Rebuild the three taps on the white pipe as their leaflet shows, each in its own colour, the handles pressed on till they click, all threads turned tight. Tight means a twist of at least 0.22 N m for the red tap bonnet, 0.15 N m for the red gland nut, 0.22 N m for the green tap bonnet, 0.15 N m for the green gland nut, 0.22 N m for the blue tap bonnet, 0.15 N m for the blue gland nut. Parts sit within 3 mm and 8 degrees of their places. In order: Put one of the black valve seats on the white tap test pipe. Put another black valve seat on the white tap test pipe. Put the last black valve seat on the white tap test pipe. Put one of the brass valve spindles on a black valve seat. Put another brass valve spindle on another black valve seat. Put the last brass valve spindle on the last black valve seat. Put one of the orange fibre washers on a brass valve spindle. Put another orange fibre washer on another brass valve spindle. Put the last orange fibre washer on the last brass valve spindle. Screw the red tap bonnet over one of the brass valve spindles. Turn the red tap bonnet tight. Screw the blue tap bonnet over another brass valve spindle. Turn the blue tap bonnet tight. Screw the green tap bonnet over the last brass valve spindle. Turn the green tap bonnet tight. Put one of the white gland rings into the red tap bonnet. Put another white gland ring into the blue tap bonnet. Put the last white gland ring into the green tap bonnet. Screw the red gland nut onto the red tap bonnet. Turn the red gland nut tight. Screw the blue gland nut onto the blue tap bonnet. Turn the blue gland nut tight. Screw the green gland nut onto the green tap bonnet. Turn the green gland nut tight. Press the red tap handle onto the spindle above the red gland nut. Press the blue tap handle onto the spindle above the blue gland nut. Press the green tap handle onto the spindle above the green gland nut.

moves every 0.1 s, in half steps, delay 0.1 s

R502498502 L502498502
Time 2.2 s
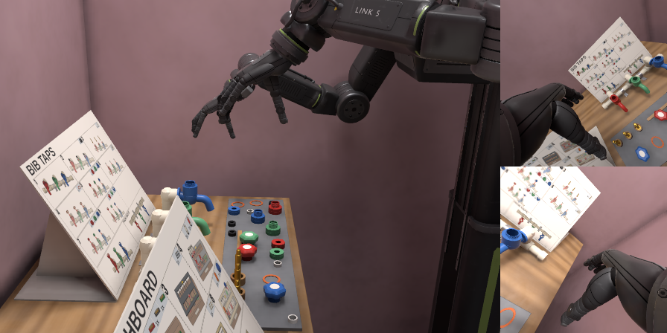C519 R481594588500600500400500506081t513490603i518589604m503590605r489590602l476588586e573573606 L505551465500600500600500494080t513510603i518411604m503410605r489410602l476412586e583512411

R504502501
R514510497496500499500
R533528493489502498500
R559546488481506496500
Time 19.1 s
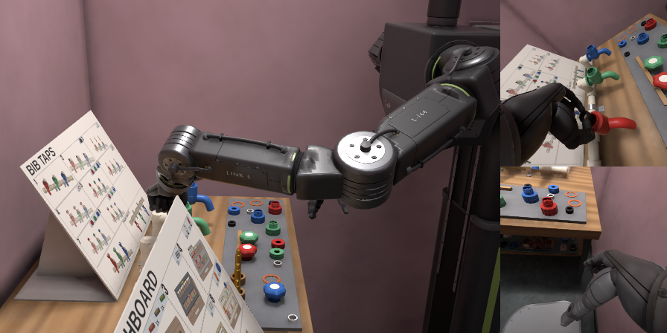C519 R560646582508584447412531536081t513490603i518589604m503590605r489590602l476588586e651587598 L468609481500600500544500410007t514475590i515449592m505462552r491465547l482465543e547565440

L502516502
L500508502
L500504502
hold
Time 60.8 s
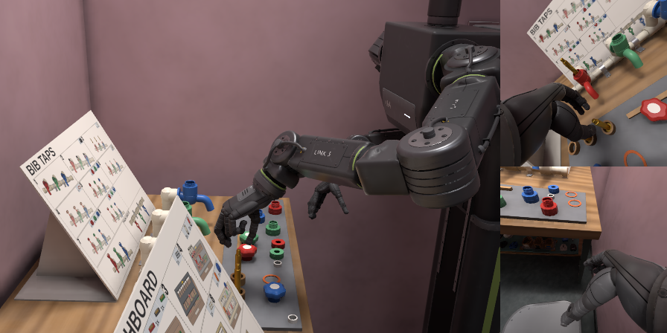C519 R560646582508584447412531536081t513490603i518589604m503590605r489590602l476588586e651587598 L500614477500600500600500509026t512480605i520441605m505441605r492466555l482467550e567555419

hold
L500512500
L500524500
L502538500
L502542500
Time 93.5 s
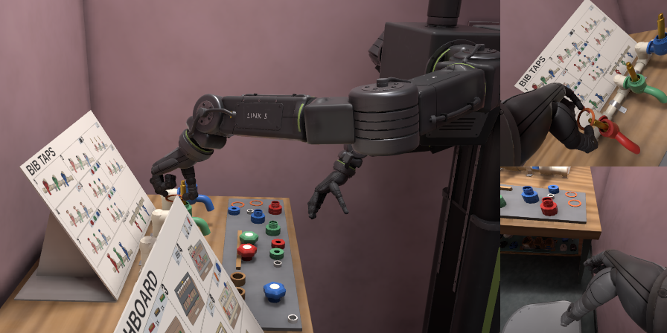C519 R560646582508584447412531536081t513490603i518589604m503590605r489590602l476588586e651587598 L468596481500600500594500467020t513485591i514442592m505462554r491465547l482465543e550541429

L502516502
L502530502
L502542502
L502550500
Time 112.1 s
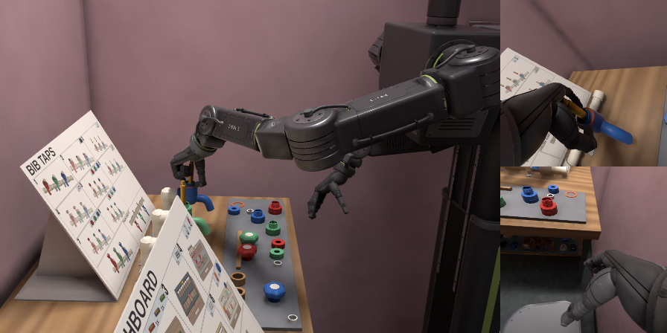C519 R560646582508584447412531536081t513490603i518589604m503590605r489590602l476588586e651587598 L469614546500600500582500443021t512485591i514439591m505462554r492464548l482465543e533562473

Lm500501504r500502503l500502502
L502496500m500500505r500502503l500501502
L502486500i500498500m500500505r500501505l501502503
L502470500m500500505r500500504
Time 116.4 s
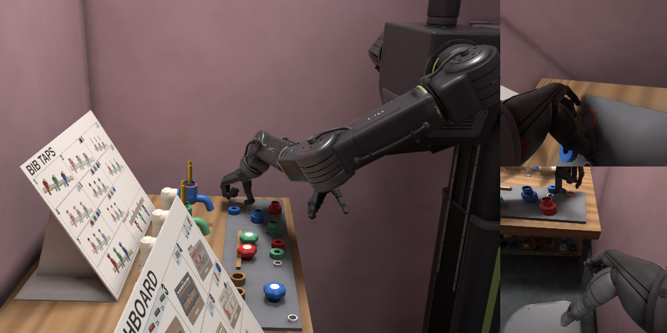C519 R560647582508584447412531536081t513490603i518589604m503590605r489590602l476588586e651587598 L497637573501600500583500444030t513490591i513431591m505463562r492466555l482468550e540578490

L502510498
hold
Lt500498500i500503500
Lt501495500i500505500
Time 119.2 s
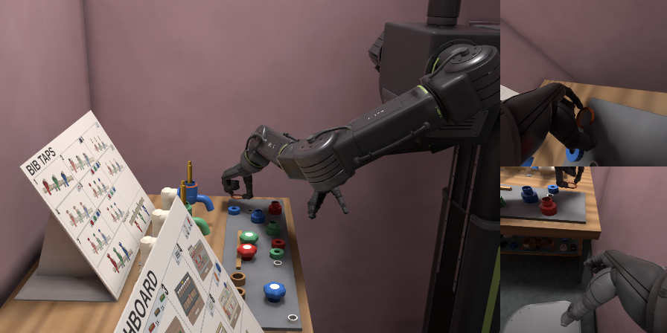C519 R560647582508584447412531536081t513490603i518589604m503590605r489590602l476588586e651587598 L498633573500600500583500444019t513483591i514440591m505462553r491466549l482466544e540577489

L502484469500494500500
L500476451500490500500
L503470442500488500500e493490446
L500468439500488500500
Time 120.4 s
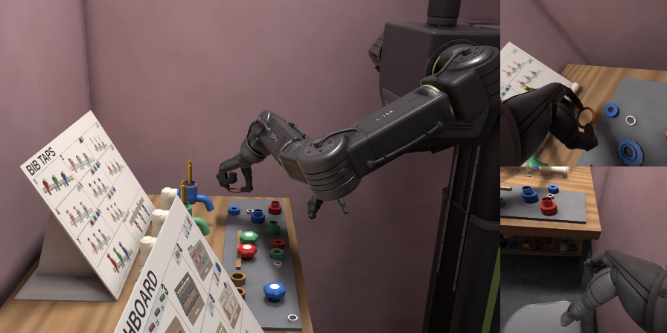C519 R560647582508584446412531536081t513490603i518589604m503590605r489590602l476588586e651587598 L496619549500600500591500459019t514483591i514440591m505462553r492465548l482466544e539573468

L485456446500488500500
L484456448500488500500e495464462
L480456449500488500500e489450464
L478456449500486500500e487438464
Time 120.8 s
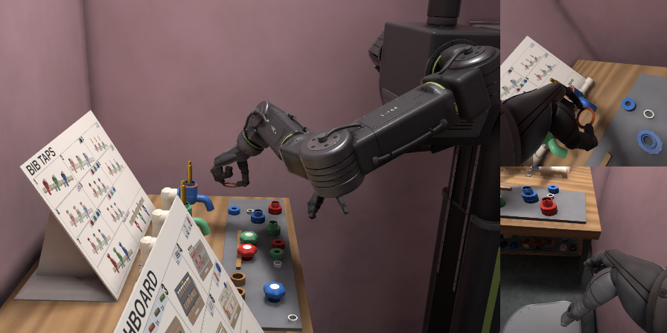C519 R560646582508584447412531536081t513490603i518589604m503590605r489590602l476588586e651587598 L493612541500600500594500466019t514483591i514440591m505462553r492465548l482466544e539569461

L476456450500486498500e487434466
L472456453500486498500e488434472
L470458453498488500500e491436473
L466460454498488500500e495448476
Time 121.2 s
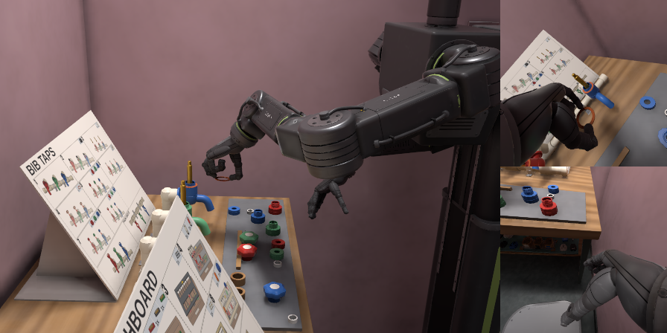C519 R560646582508584447412531536081t513490603i518589604m503590605r489590602l476588586e651587598 L489605533500600500596500473019t514483591i514440591m505462553r492465548l482466544e537559455

L464462452500488500500e500460478
L460464455500486500500
L458466455500486500500
L456470456500486500500
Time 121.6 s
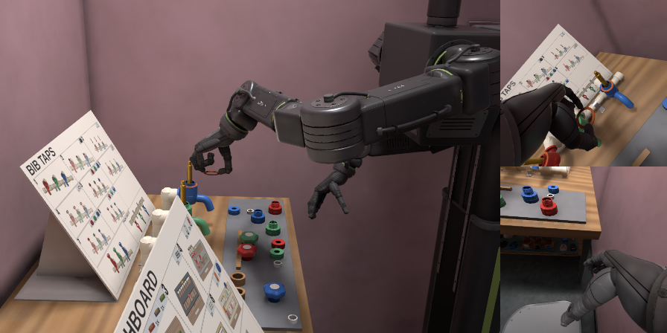C519 R560646582508584447412531536081t513490603i518589604m503590605r489590602l476588586e651587598 L482599525500600500598500480019t514483591i514440591m505462553r492465548l482466544e536551451

L455474456500488500500t499496498r500499499
L452482454500488500500
L451490457498488502500
L456500462498488502500
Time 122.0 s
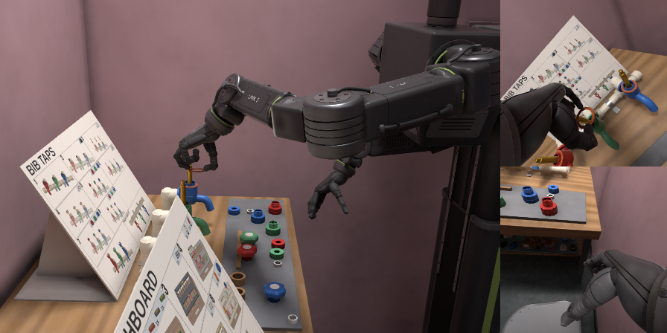C519 R560646582508584447412531536081t513490603i518589604m503590605r489590602l476588586e651587598 L476595519501600500599499486019t514483591i514440591m505462553r492464548l482466544e537549449

L466506470498490500500
L480506482500494500500
hold
hold
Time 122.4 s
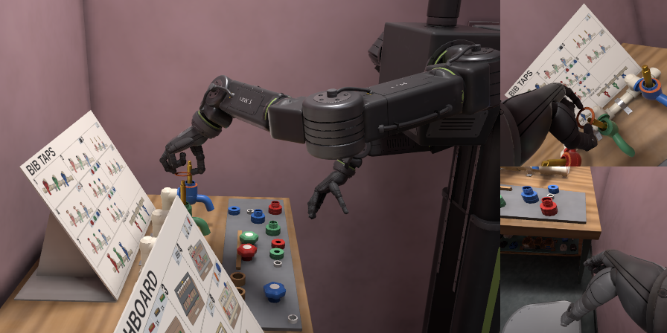C519 R560646582508584447412531536081t513490603i518589604m503590605r489590602l476588586e651587598 L469596513501600500600499492019t513482591i514440591m505462553r492464547l482466544e537549450

hold
hold
L502512500
L502524500
L502538500
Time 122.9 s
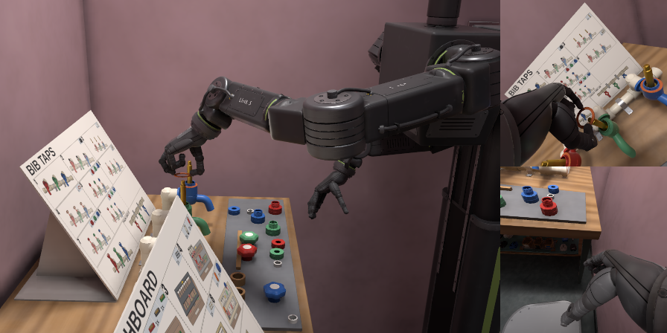C519 R560646582508584447412531536081t513490603i518589604m503590605r489590602l476588586e651587598 L469597513500600500600500492019t513482591i514440591m505462553r492464547l482466544e537549450

L502546500
L502552500e503522505
L502552500e502522508
L502546500e503520505
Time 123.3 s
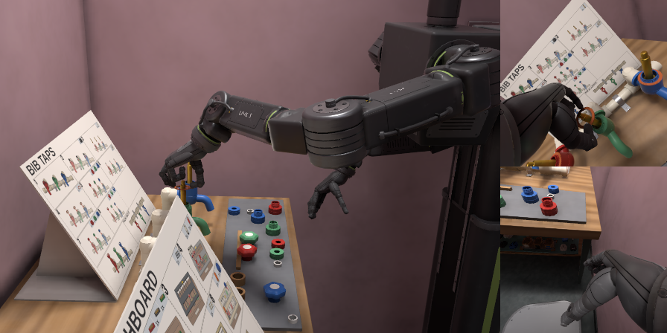C519 R560646582508584447412531536081t513490603i518589604m503590605r489590602l476588586e651587598 L469603513500600500600500492019t513482591i514440591m505462553r492464547l482466544e537553450

L502540502e503520505
L502530500e501510504
L502522500e501508504
hold
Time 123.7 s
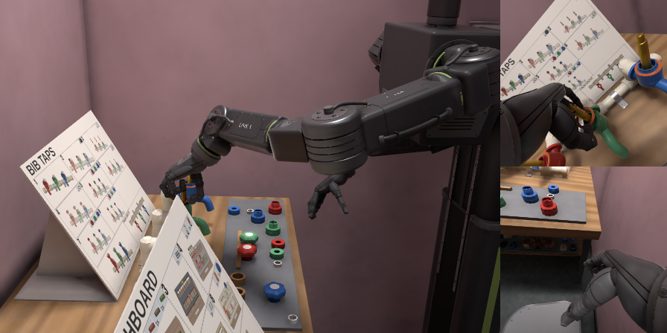C519 R560646582508584447412531536081t513490603i518589604m503590605r489590602l476588586e651587598 L469611513500600500600500492019t513482591i514440591m505462553r492464547l482466544e538556451

L500506500
L500502502
hold
L502500502
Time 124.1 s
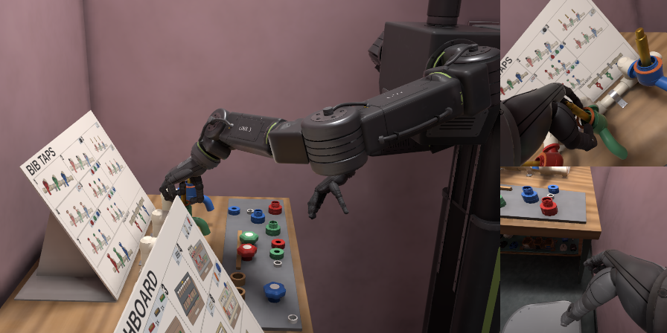C519 R560646582508584447412531536081t513490603i518589604m503590605r489590602l476588586e651587598 L468612513500600500600500492019t513482591i514440591m505462553r492464547l482466544e538556452

L504500499
hold
L504500497
hold
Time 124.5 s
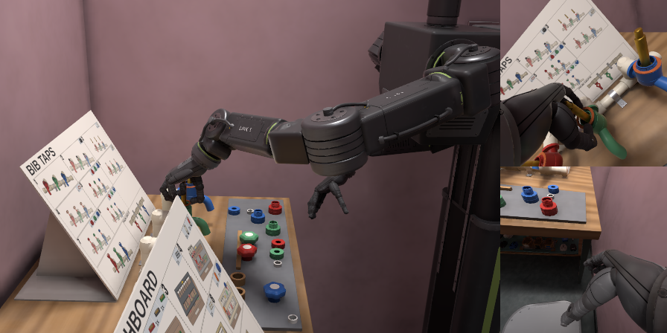C519 R560646582508584447412531536081t513490603i518589604m503590605r489590602l476588586e651587598 L469613513500600500600500492019t513482591i514440591m505462553r492464547l482466544e538556451

L502500498
hold
L500502498
hold
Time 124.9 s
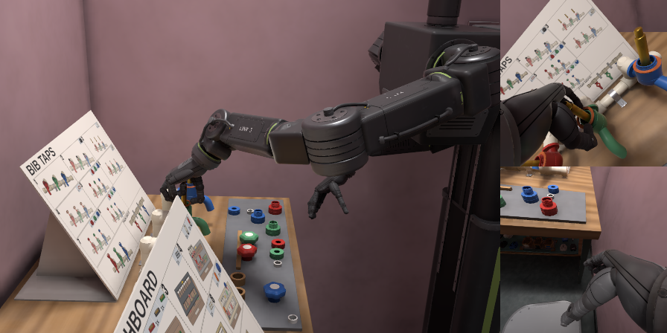C519 R560646582508584447412531536081t513490603i518589604m503590605r489590602l476588586e651587598 L469613513500600500600500492019t514482591i514440591m505462553r492464547l482466544e538557451

L500502500
L500506500
L500510500t500497499i500504499
Lt500499500i500501500
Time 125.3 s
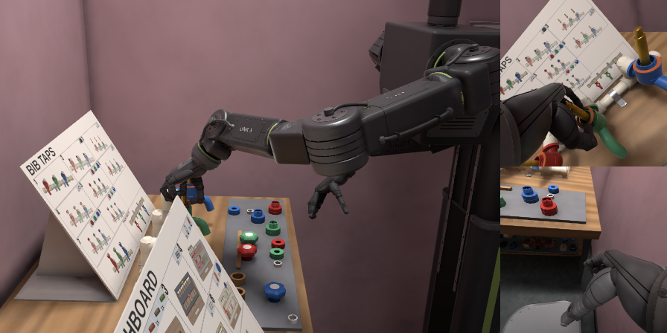C519 R560646582508584447412531536081t513490603i518589604m503590605r489590602l476588586e651587598 L469613513500600500600500492019t514482590i514440591m505462553r492464547l482466544e538557452

L500510500t500501501i500499500
Lt500502501i500499500
Lt500503501i500498500
Lt500503500i500497500
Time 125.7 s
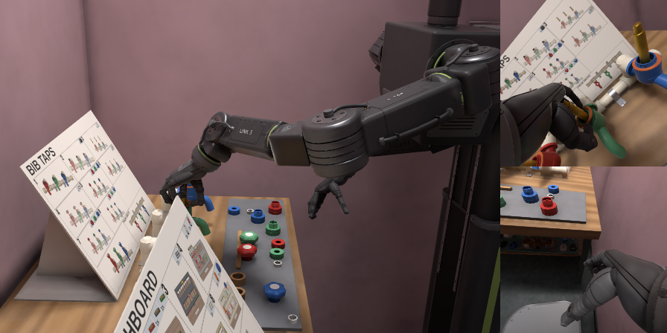C519 R560646582508584447412531536081t513490603i518589604m503590605r489590602l476588586e651587598 L469614513500600500600500492020t514484591i514439592m505462553r492464547l482466544e538557452

Lt500506500i500494500m500500501r500501501l500500501
Lt499505500i499495500m500501505r500501504
L504496499t499503500m500502506r500501503l500501504
L502484500m500501506r500502503
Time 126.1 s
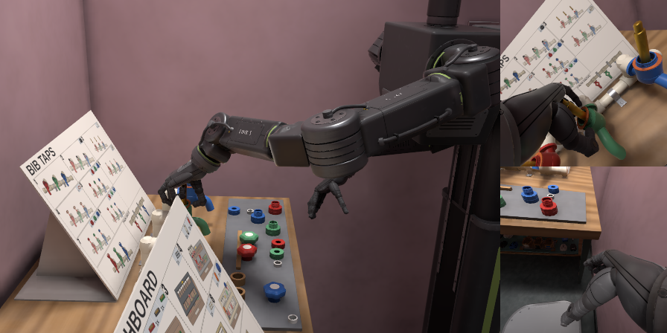C519 R560646582508584447412531536081t513490603i518589604m503590605r489590602l476588586e651587598 L468614513500600500600500492028t513489591i514433592m505463556r492465550l482466545e538557452

L502470500m500500505r500501504l500500503
L502446500r500501504l500500501
L502426500r500499503l500500501
L502418502m500500501r500500502l500500501
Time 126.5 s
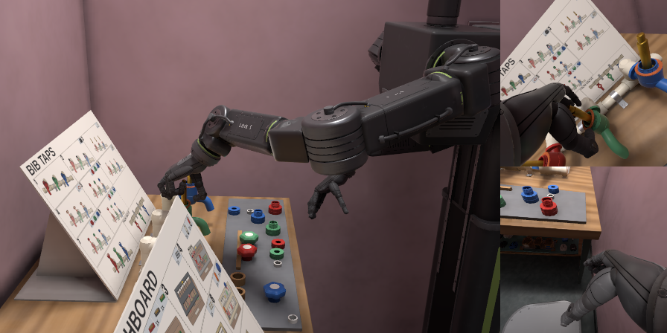C519 R560646582508584447412531536081t513490603i518589604m503590605r489590602l476588586e651587598 L469611513500600500600500492029t513489591i513433592m505463561r492466554l482466548e538556451

L502422502
L502438502
L502454500l501501501e495474497
L502474500
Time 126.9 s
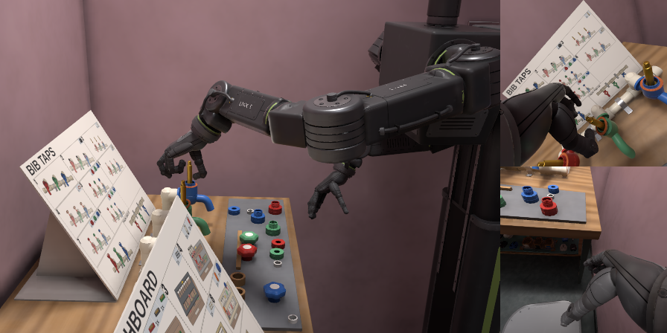C519 R560646582508584447412531536081t513490603i518589604m503590605r489590602l476588586e651587598 L469597513500600500600500492029t513489591i513433592m505464562r492466555l482466549e537551450

hold
hold
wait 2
L502504500500494500500
L502510500500490500500
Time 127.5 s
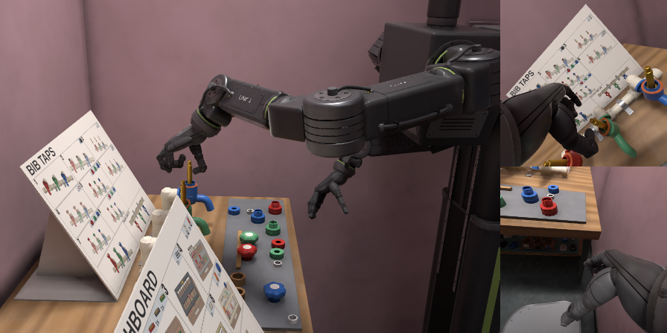C519 R560646582508584447412531536081t513490603i518589604m503590605r489590602l476588586e651587598 L469595513500600500600500492029t513489591i513433592m505464562r492466556l482467550e537548449

L504514499500484500500
L504514499500480500500
L504512499500478500500e495502513
L502508502500476502500e493492514
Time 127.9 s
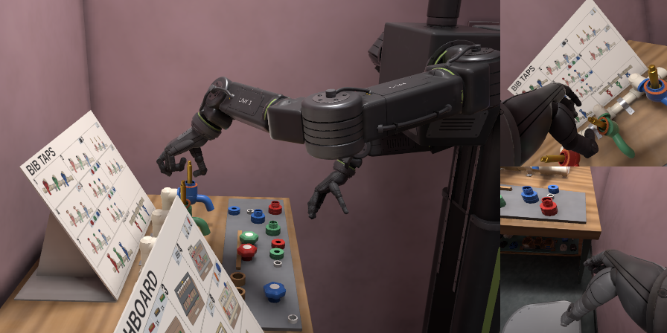C519 R560646582508584447412531536081t513490603i518589604m503590605r489590602l476588586e651587598 L469597513500600500600500500029t513489591i513433592m505464562r492466556l482467550e536550450

L502506500500476502500e491486514
L502506500500478500500
L502506500500478500500e491488516
L502506500498478500500
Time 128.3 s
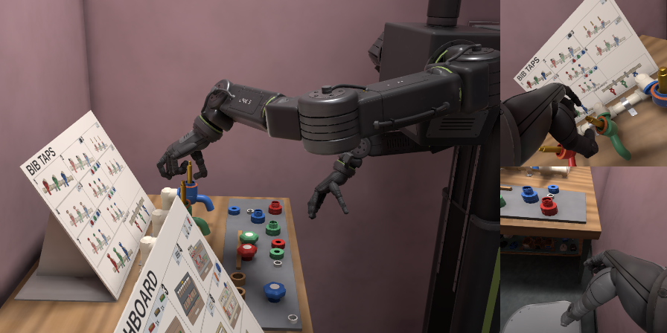C519 R560647582508584447412531536081t513490603i518589604m503590605r489590602l476588586e651587598 L469599513500600500599500513029t513489591i513433592m505464562r492466556l482467550e535548453

L502506500498476500500e490486520
L504508499500476500500e491488518
L504506499500478500500e491482516
L504504499500478500500
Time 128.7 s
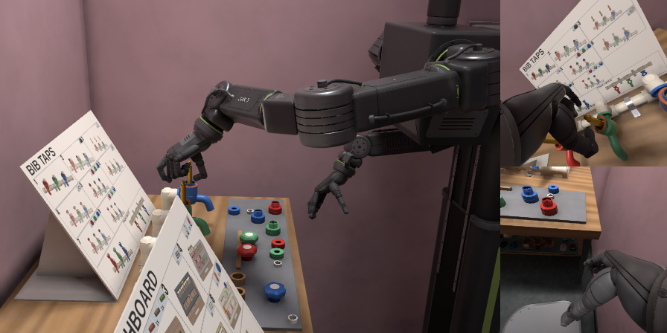C519 R560646582508584447412531536081t513490603i518589604m503590605r489590602l476588586e651587598 L469600513500600500597500526029t513489591i513433592m505464562r492466556l482467550e534546455

L502504498500478500500e491486518
L502504500500476500500
L502504500500476500500e492482520
L504506499500478500500e492482520
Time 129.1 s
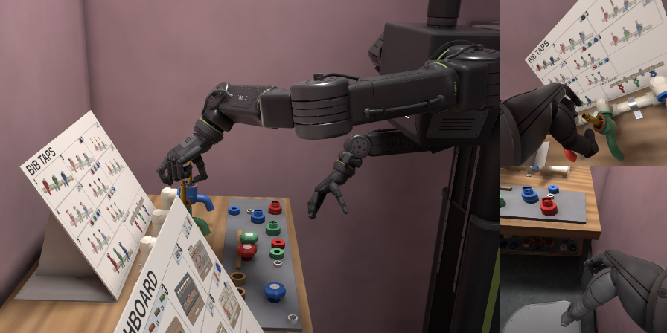C519 R560646582508584447412531536081t513490603i518589604m503590605r489590602l476588586e651587598 L469601513500600500593500538029t513489591i513433592m505464562r492466556l482467550e532544458

L504506499500478500500e489476527
L504506499500478500500e491474524
L502506500498476500500e491474528
L502506500498476500500e490474533
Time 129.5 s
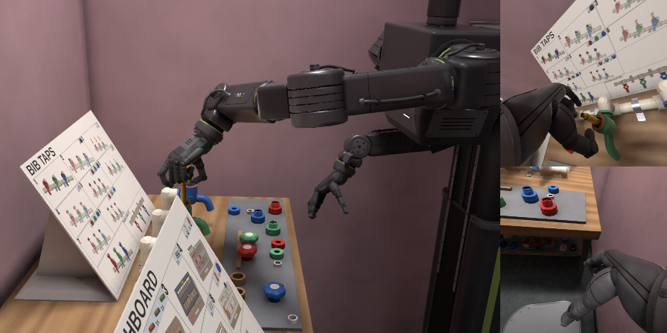C519 R560646582508584447412531536081t513490603i518589604m503590605r489590602l476588586e651587598 L469602513500600500588500548029t513489591i513433592m505464562r492466556l482467550e531541462

Re498494500 L502504498500476500500e492474530
L502504500500478500500e491476528
L504506497500478500500e494478532
L504506499500478500500e494482530
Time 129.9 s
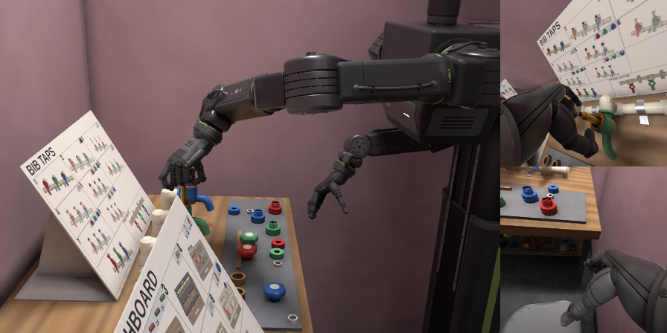C519 R560647582508584447412531536081t513490603i518589604m503590605r489590602l476588586e651586598 L469604512500600500580500560029t513489591i513433592m505464562r492466556l482467550e529537466

L502506498500478500500e494482532
L504508499500478500500e494488532
L502512500500476500500e496488533
L502516500500478500500e496498531
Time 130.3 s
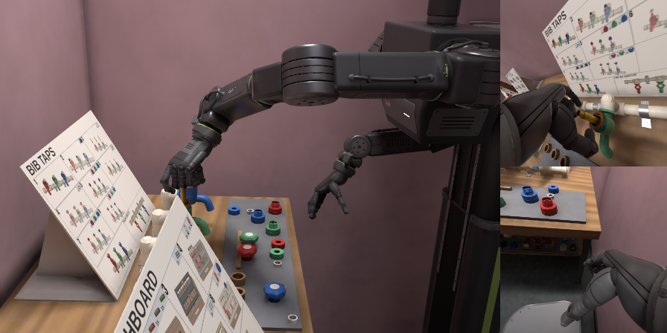C519 R560647582508584447412531536081t513490603i518589604m503590605r489590602l476588586e651586598 L469605512500600500572500570029t513489591i513433592m505464562r492466556l482467550e528534471

L502530500500484500500e496504531
L502544500e496508531
L502548500e495516527
L502544500500498500500e498518519
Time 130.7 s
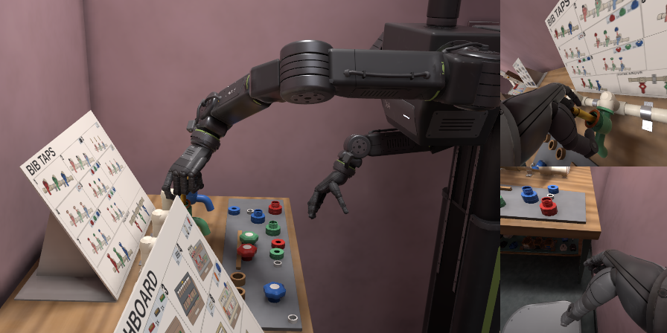C519 R560646582508584447412531536081t513490603i518589604m503590605r489590602l476588586e651587598 L469609512500600500564500577029t513489591i513433592m505464562r492466556l482467550e528534476

L504528501
L504514501
L507502503
L507500505
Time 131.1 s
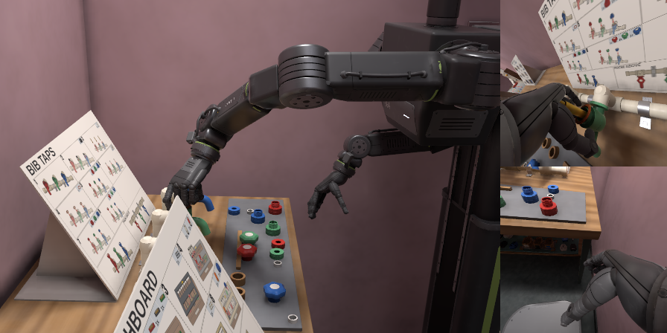C519 R560646582508584447412531536081t513490603i518589604m503590605r489590602l476588586e651587598 L470615513500600500563500577029t513489591i513433592m505463562r492466556l482467550e528536479

L507498505
L505498505
hold
hold
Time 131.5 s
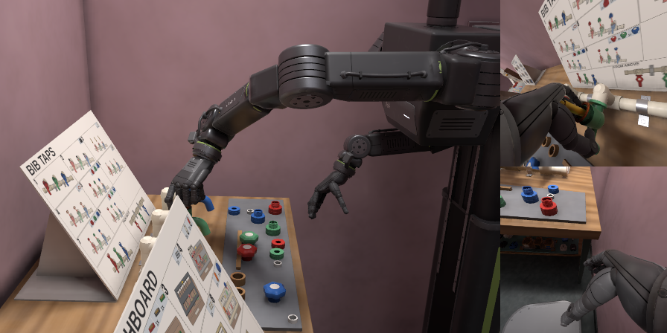C519 R560646582508584447412531536081t513490603i518589604m503590605r489590602l476588586e651587598 L470615513500600500563500577029t513489591i513433592m505463562r492466556l482467550e528536479

hold
hold
L499500494
L496496489
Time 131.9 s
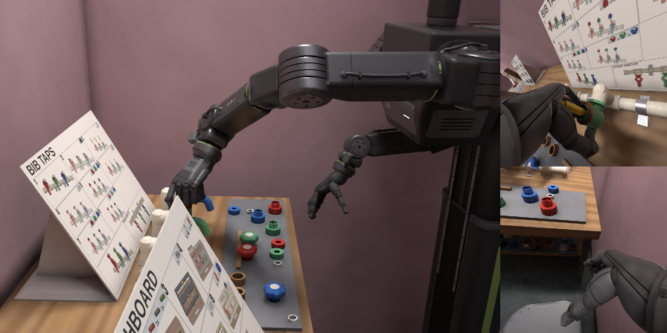C519 R560646582508584447412531536081t513490603i518589604m503590605r489590602l476588586e651587598 L470615514500600500563500577029t513489591i513433592m505463562r492466556l482467550e528536479

L496484491
L497470495
L500472498
hold
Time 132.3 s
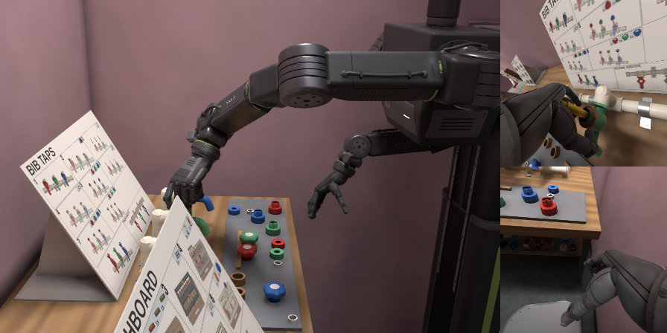C519 R560646582508584447412531536081t513490603i518589604m503590605r489590602l476588586e651587598 L470614512500600500564500577029t513489591i513433592m505463562r492466556l482467550e528535478

L502492500
hold
hold
hold
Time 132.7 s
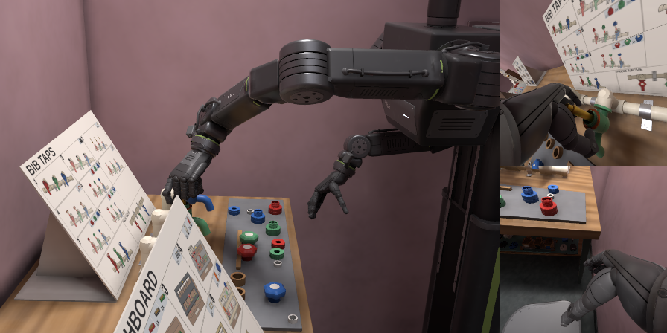C519 R560646582508584447412531536081t513490603i518589604m503590605r489590602l476588586e651587598 L469611512500600500563500577029t513489591i513433592m505463562r492466556l482467550e528534478

L502472500e500476502
L500446502e503450505
L500424502e504440501
L500422502e507436505
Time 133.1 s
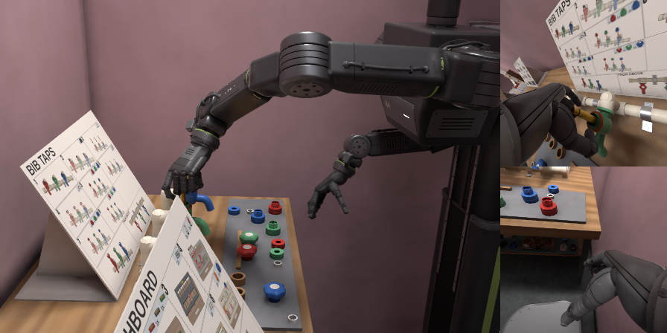C519 R560646582508584447412531536081t513490603i518589604m503590605r489590602l476588586e651587598 L469608512500600500564500577029t513489591i513433592m505463562r492466556l482467550e528531478

L500432502e507444507
L500450502e508452511
L500470500e505472507
L502484500
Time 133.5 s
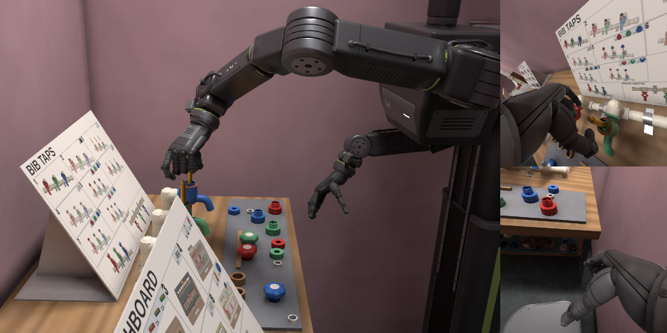C519 R560647582508584447412531536081t513490603i518589604m503590605r489590602l476588586e651587598 L469596513500600500564500577029t513489591i513433592m505463562r492466556l482467550e529521479

hold
hold
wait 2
Lt501501503i500497504m500500503
Lt502506510i501490511m499496519
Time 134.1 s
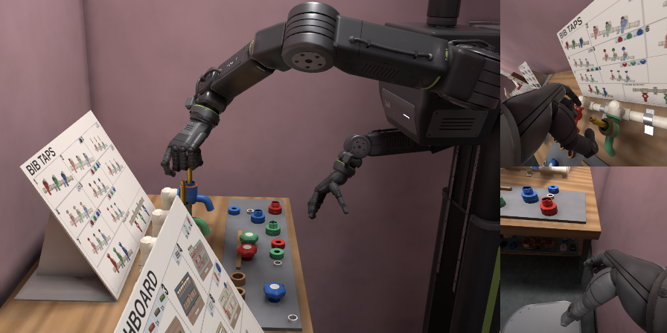C519 R560646582508584447412531536081t513490603i518589604m503590605r489590602l476588586e651587598 L469595513500600500563500577029t513489591i513433592m505463562r492466556l482467550e529519479

Lt500514512i502483512m499476537
Lt499518510i504483508m500456538
Lt500514504i505492503m501455524
Lt500508500i504497500m501470507
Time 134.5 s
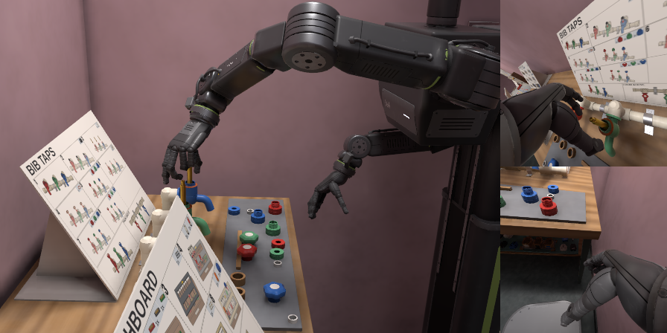C519 R560646582508584447412531536081t513490603i518589604m503590605r489590602l476588586e651587598 L469595513500600500563500577060t513502603i515415604m504444598r492466556l482467550e529519479

Lt500503499i503499500m501484500
hold
hold
hold
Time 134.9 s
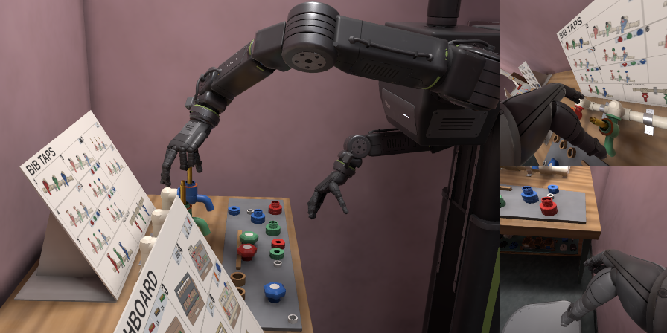C519 R560646582508584447412531536081t513490603i518589604m503590605r489590602l476588586e651587598 L469595513500600500563500577080t513510603i520411604m505411605r492466556l482467550e529519479

hold
L507484503500506500500t500490501i500505501m500505500
L515472511500512500500t500485501i500510501m500510500
L539470533500520500500t500484501i500512501m500512500
L564482557500528500500t499487500i500511500m500512500
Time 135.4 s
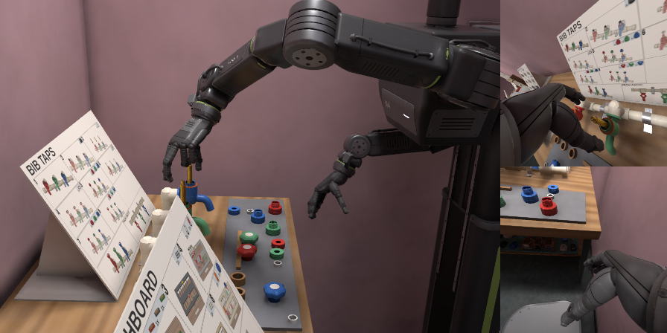C519 R560647582508584447412531536081t513490603i518589604m503590605r489590602l476588586e651587598 L470593514500600500566500575069t513499604i520419606m505417605r492466556l482467550e530518478

L587504578500536500500t499493500i500511500m500512500
L597524589500540500500t500496500i500499500m500501500e503486526
L602542592500542500500t501491500i500502500m500503500r500500499l500500499e500496539
L602552592500544500500t500498500i500503500m500504500r500499500l500500501e493520538
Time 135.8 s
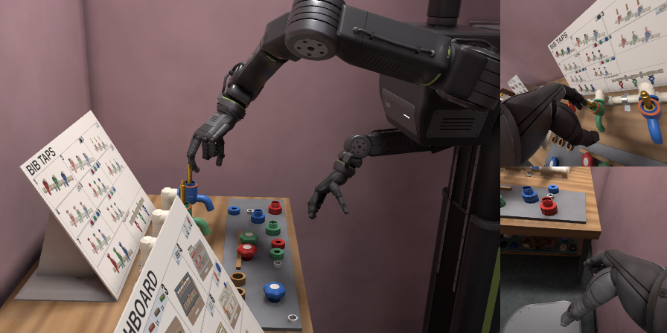C519 R560646582508584447412531536081t513490603i518589604m503590605r489590602l476588586e651587598 L483594526500600500580501560050t513490604i520427606m505427605r492466556l482467550e531514479

L602560590500544498500i500503500m500505500r500499500l500500501e485556529
L599566588502544498500i500504500m500504500l500500501e482586520
L596570585502542498500t500499500i500500499m500501500e484596522
L596572585502542500500t500493499i500502499m500502499r500500498l500500498e490588533
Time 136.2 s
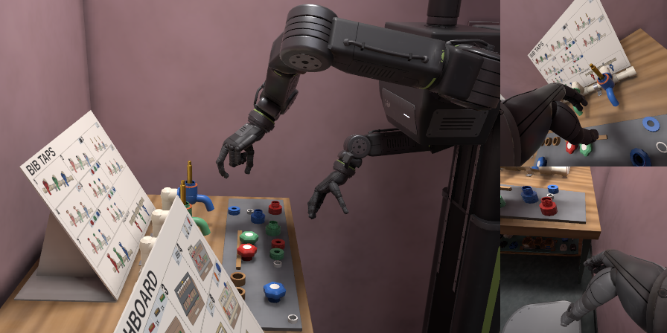C519 R560647582508584447412531536081t513490603i518589604m503590605r489590602l476588586e651587598 L499604541500600499592500539044t513488604i520431606m505432605r492466555l482467550e529520485

Re502502500 L594574583502542500500t500501500i501500500m500501500r500501500l500500499e497584545
Re500500500 L591576580502542500500i500502500l501500500e502580551
L582572571502538500500l500500501e505574548
L569566558502534500500e508568539
